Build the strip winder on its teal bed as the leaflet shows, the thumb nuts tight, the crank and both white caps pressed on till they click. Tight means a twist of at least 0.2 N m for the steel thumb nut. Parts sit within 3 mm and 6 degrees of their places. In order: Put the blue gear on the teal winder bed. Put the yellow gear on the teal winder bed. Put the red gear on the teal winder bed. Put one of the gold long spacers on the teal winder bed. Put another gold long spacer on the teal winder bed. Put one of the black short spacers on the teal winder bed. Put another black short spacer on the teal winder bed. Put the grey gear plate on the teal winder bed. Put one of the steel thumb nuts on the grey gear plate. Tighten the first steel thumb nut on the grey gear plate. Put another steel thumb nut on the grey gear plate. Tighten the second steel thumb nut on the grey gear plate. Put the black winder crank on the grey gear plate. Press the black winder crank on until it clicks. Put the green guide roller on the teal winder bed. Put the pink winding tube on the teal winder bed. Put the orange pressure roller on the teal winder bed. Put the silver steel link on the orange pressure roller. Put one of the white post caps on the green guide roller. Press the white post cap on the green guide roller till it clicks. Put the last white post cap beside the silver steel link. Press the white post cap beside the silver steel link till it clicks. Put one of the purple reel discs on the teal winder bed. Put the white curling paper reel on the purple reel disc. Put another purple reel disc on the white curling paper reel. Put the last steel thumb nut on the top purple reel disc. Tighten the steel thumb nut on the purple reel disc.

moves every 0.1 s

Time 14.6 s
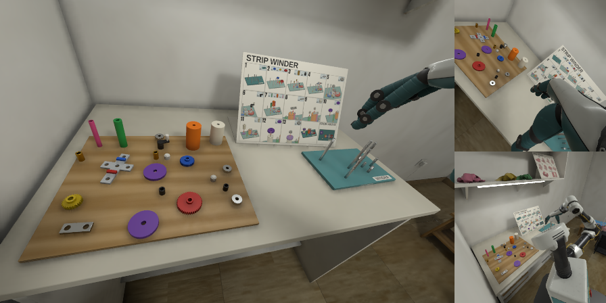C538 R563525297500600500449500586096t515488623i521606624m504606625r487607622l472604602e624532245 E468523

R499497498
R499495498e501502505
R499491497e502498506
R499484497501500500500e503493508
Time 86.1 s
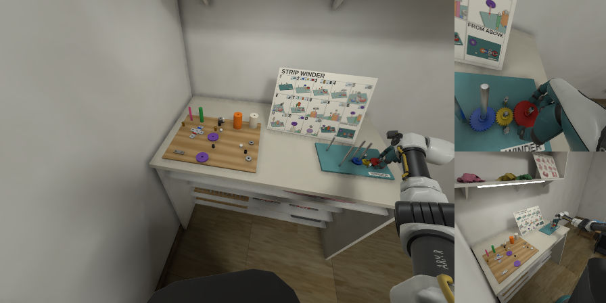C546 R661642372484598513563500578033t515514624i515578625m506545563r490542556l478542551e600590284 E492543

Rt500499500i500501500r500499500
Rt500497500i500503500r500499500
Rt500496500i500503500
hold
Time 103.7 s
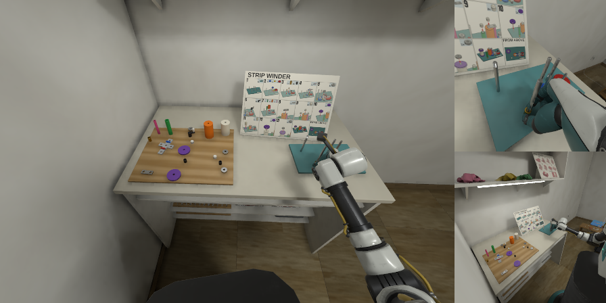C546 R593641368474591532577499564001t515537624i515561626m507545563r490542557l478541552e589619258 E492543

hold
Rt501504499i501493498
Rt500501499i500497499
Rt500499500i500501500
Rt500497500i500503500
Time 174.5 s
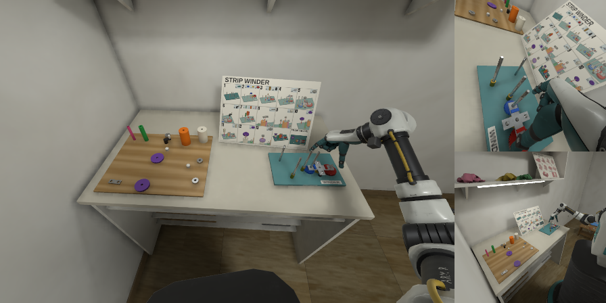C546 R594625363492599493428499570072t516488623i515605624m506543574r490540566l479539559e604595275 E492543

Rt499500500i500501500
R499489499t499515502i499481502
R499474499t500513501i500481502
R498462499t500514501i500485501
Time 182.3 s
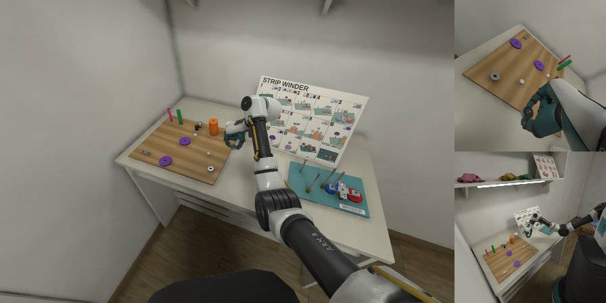C546 R510629381500600501406500535010t514530624i515566625m507543567r490540560l479539554e533606300 E492543

R551485479499497500500
R552485479m500500497l500501498
R552485479499498500500
R553485479499497500500m500501498r500501499l500501499
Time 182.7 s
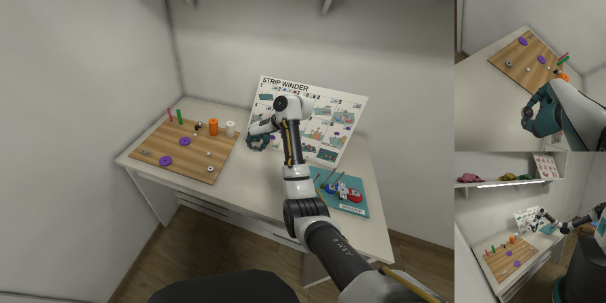C546 R531623373500600501405500532010t514530624i515566625m507543564r490541557l479540552e552610297 E492543

R552485479
R551485479499498500500
R551485479499498500500t502510497m500501499r499501499l500501499
R552484479500498500500
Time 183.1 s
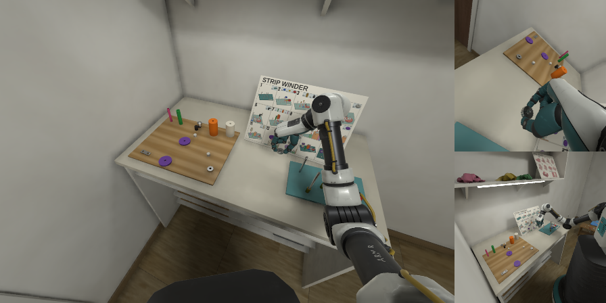C546 R553618365501600500404500529010t514530624i515566625m507544563r490542557l478541551e576607291 E492543

R552484479500498500500
R552484478499497500500t501508498r500501499
R551485479t501507498i501492498r500501500
R540488484500498501500t501506498i501493498m500500501l501500501
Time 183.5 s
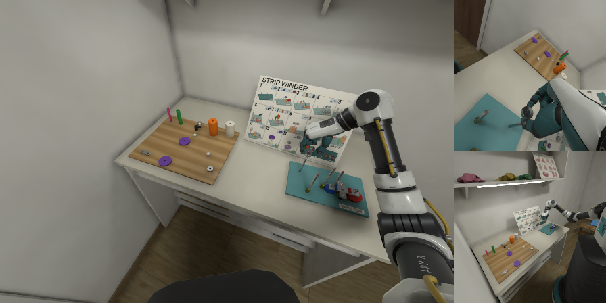C546 R575612356501600500403501526011t515530624i515566625m507545562r490543556l478542551e599596281 E492543

R519492491t501504499i501496499m500499502r500500502l501499502
Rm500499504r500499503
R498498500i500496499l500499502
Rm500500503r500499502l500499502
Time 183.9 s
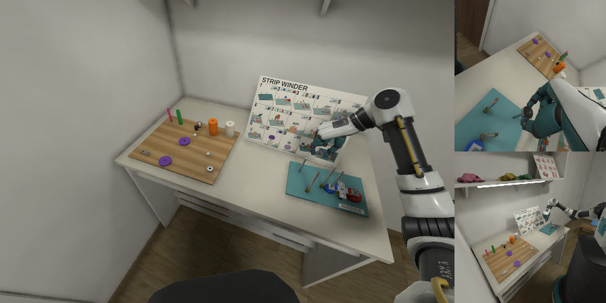C546 R580610354500600500403500525011t515529624i515566625m507544566r490542558l479541553e603593278 E492543

hold
B499498500
B496492500
B491484500
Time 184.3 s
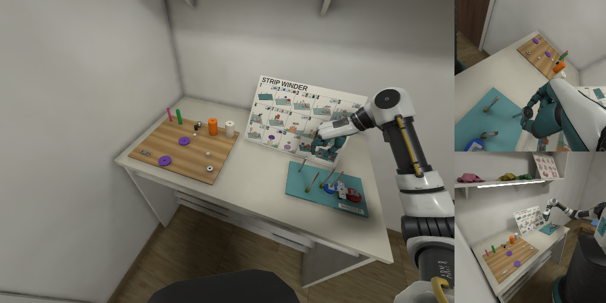C546 R580610354500600500403500525011t515529624i515566625m507544567r490541560l478540554e604593278 E492543

B487476501
B484470501
B482466500
B482466500
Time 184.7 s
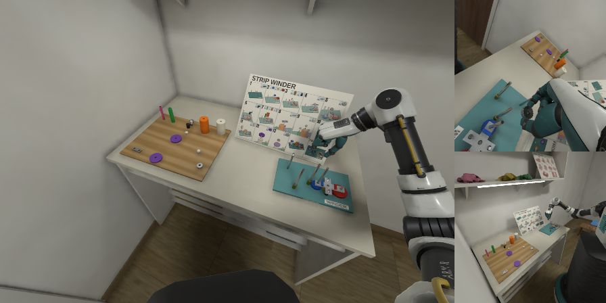C546 R580611354500600500403500525011t515529624i515567625m507544567r490541560l478540554e604592278 E492543

B483467501
B485470501
R497498499 B488476500
B491484500
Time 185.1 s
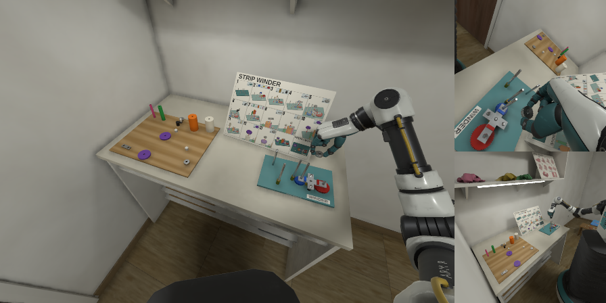C546 R579610354500600500403499525011t515529624i515567625m507544567r490541560l478540554e602593279 E492543

B496493500
hold
hold
hold
